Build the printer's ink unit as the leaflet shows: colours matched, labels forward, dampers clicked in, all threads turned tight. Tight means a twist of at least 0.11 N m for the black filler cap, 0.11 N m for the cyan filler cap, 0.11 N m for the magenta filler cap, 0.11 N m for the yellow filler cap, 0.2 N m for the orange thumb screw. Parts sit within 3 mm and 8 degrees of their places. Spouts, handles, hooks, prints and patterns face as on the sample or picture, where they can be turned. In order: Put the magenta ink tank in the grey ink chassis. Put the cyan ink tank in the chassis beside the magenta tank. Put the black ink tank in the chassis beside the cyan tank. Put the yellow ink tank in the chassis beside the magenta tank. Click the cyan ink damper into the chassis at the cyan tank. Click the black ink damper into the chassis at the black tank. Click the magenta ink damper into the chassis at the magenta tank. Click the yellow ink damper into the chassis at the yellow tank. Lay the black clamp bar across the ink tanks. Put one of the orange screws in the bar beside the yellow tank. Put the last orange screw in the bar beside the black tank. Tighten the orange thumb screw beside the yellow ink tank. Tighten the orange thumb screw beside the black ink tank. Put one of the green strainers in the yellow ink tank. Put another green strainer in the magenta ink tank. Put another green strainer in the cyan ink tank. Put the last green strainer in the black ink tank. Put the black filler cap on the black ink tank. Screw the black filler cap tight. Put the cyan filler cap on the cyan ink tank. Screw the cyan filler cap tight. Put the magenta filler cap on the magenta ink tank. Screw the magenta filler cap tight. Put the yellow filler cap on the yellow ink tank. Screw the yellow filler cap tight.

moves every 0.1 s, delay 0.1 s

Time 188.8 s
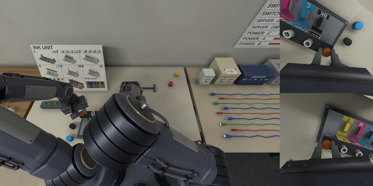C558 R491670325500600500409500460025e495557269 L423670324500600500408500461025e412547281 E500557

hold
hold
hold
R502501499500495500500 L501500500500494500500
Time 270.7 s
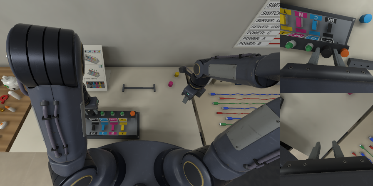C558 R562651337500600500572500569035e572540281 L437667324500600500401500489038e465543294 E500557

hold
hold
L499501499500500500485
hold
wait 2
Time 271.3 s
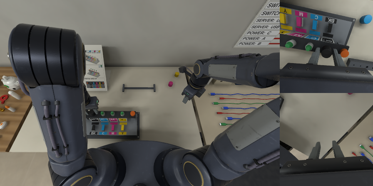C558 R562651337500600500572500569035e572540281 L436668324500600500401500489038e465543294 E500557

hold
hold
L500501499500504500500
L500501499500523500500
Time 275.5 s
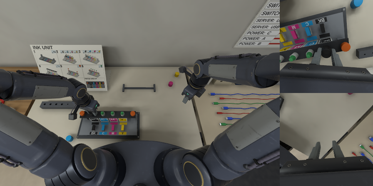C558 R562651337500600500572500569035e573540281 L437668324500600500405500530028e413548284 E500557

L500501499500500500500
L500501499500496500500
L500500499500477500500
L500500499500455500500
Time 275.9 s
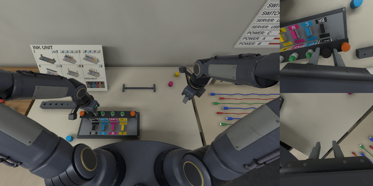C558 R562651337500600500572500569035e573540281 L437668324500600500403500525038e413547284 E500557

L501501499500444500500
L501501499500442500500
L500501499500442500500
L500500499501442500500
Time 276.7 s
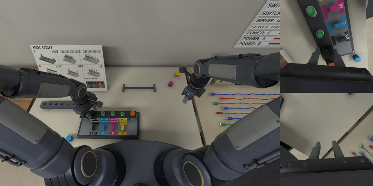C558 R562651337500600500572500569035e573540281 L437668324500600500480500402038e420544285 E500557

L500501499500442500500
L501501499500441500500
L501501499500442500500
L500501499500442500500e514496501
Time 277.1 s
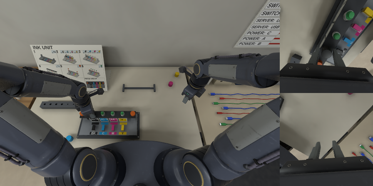C558 R562651337500600500572500569035e573540281 L437668324500600500559500420038e425543286 E500557

L500501499500442500500
L500500499500441500500
L500500499500441500500
L500501499500442500500
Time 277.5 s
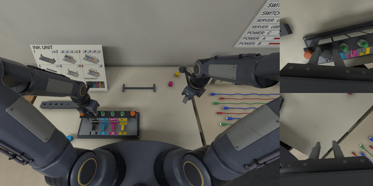C558 R562651337500600500572500569035e572539281 L437668324500600500599500490038e430542287 E500557

L500501499500442500500
L500501499500442500500
L500501499500441500500
L500501499500441500500
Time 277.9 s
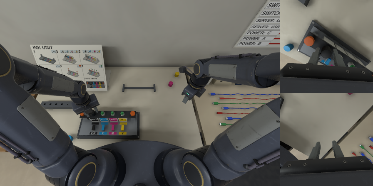C558 R562651337500600500572500569035e573539281 L437668324500600500574500567038e436541288 E500557

L500501499500441500500
L500501499500442500500
L500501499500442500500
L500499499500446500500
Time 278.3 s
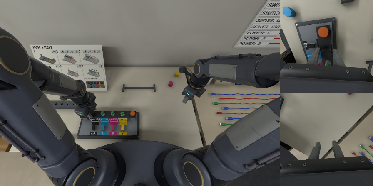C558 R562651337500600500572500569035e572539281 L437668324500600500500500600038e444540290 E500557

L500493499500464500500
L499485499500486500500
L495475495500496500500
L488472489500496501506
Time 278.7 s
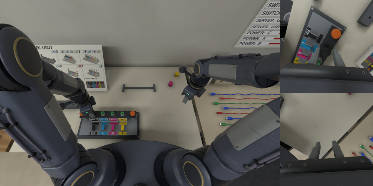C558 R562651337500600500572500569035e572539281 L436664324500600500458500591038e447538283 E500557

L477487478500493500500
L467506470500489500500
L462518466500486500500
L463522466500486501500
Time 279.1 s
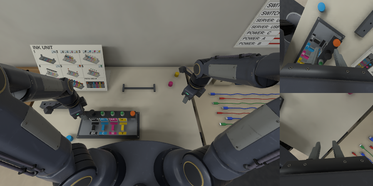C558 R562651337500600500572500569035e573540281 L426660315501600500447500585044e440536275 E500557

L464525466500486501500
L466527468500487500500
L468530472500487500500e475513526
L472532475500488500500e474517530
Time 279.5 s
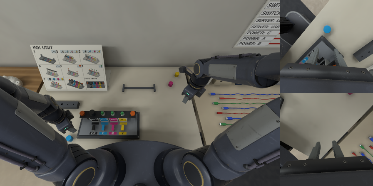C558 R562651337500600500572500569035e573540281 L412670301501600500432500573044e430540282 E500557

L480529481499490501500e474517525
L489522488500493501500e477514514
L495514494500496500500e486508508
hold
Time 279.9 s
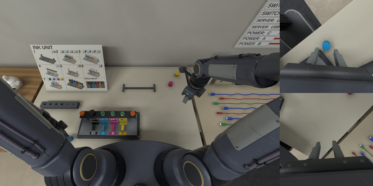C558 R562651337500600500572500569035e573540281 L405680295500600500423500563044e420546289 E500557

hold
hold
L501509499
L501517499
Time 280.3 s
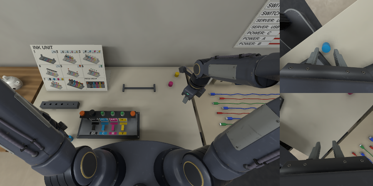C558 R562651337500600500572500569035e573540281 L405681295500600500423500563044e419547290 E500557

L500521500
L500519500
L500512499
hold
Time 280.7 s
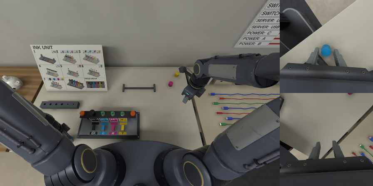C558 R562651337500600500572500569035e573540281 L405689295501600500423501563044e411553293 E500557

L501501499
L501501499501500500460
L501501499500500500460
L500501499500500500460
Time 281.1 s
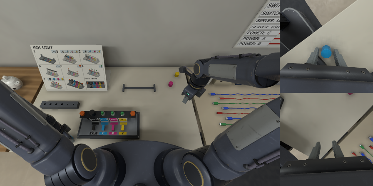C558 R562651337500600500572500569035e573540281 L405689295501600500422500563044e411553293 E500557

L500501500500500501463
hold
hold
hold
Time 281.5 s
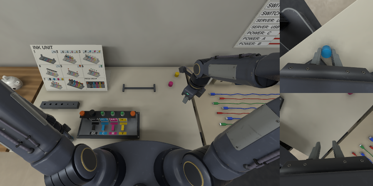C558 R562651337500600500572500569035e573540281 L405689295500600500422500563028e411553293 E500557

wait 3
L501495499500498500500
L503487500500495500500
L508479504501491500500
L514475507500488500500
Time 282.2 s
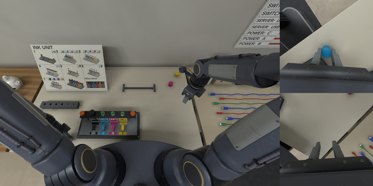C558 R562651337500600500572500569035e573540281 L406685296500600500420500559028e418548292 E500557

L518474510500486500500e545479492
L521474512500485500500e547481490
L522476513500485500500e547485489
L525477515500484500500
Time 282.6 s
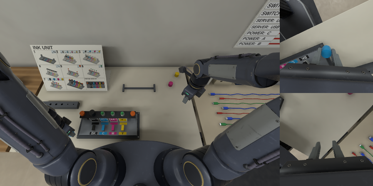C558 R562651337500600500572500569035e573540281 L413674300500600500409500542028e437541289 E500557

L528477517500483500500
L531476519500482500500
L533475521500481500500
L535477522500480500500
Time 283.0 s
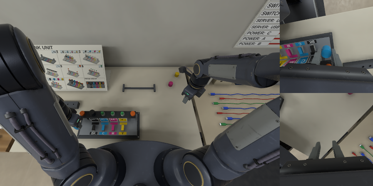C558 R562651337500600500572500569035e572540281 L424664308500600500402500518028e460539284 E500557

L536479523501480499500
L538483523501481499500
L538486523500481499500
L534497520500482500500
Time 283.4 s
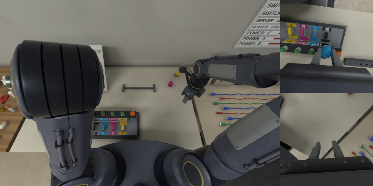C558 R562651337500600500572500569035e572540281 L439655317500600500400500490028e483543279 E500557

L530508518500482500500
L519516512500487499500
L507518505500494499500
L500513500501498499500
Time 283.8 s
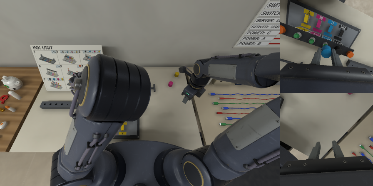C558 R562651337500600500572500569035e572540281 L450658324500600499405500469028e491549283 E500557

L499507498
hold
hold
hold
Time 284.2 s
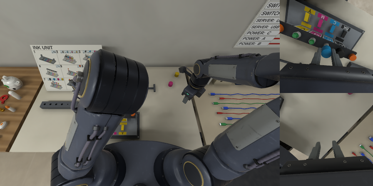C558 R562651337500600500572500569035e572540281 L450660324500600500405500468028e490549284 E500557

L500502500
L500504500
L499505500499500500500
L499506499
L499507499
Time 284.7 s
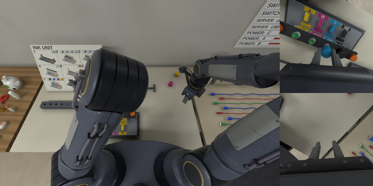C558 R562651337500600500572500569035e572540281 L450662324500600499405500468028e490549286 E500557

L500507498
L500507499
L500507499
L499507499
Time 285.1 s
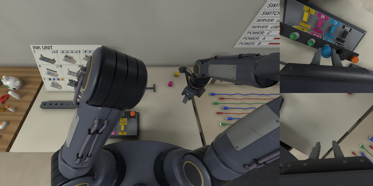C558 R562651337500600500572500569035e572540281 L450665324500600499405500468028e490550288 E500557

L499501499
hold
hold
hold
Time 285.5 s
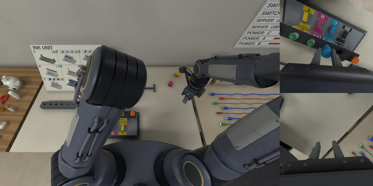C558 R562651337500600500572500569035e572540281 L450665324500600499405500468028e490550288 E500557

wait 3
L499502499
L499505499
L499507499
L499501499
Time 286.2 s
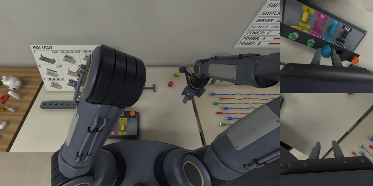C558 R562651337500600500572500569035e572540282 L450665324500600500405500468028e489550289 E500557

L500501499
hold
L500501499
hold
hold
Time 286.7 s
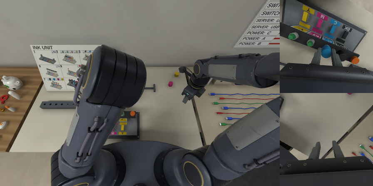C558 R562651337500600500572500569035e572540281 L450665324500600499405500468028e490550289 E500557

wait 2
L500500500
hold
L499500499
L499502499
L499505499
L499507499
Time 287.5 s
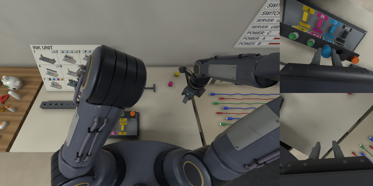C558 R562651337500600500572500569035e572540281 L450665324500600499405500468028e490550289 E500557

L500505499501500500500
L499501499500500500500
L500501499500500500500
hold
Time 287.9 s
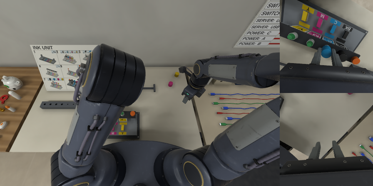C558 R562651337500600500572500569035e572540281 L450666324500600499405500468028e489550290 E500557

hold
hold
hold
L500501499500523500505
L500501499500546500500
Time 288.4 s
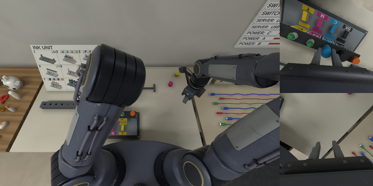C558 R562651337500600500572500569035e572540281 L450666324500600500402500479028e488549289 E500557

L499501499500558500500
L499501499500559500500
L499501499500558500500
L499501499500559500500
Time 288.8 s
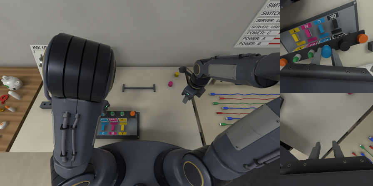C558 R562651337500600500572500569035e572540281 L450666324500600499419500558028e475543288 E500557

L499501499500558499500
L499501499500558499500
L499501499500557500500
L499501499500558500500
